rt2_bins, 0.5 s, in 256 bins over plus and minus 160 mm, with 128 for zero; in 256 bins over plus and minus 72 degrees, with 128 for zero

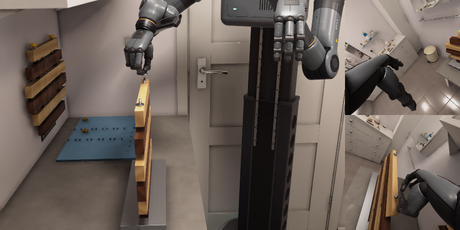R 513 -211 360, 3 0 -100, 99 13 3, 7, tips 17 28 108, 25 59 110, 6 45 65, -13 42 58. L 509 216 464, 0 0 -100, -94 -33 0, 96, tips 17 13 122, 29 -106 123, 6 -107 125, -18 -107 121. Camera 1424 490 627, -79 -51 -33, -54 84 -2

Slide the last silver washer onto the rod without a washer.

0 128 129 118 129 128 128 255 128 128 128 128 128 128 128 128 128 128 128 128 128 128 128 128 128 128 0 128 128 128 128 128 128 128 128 128 128 128 128
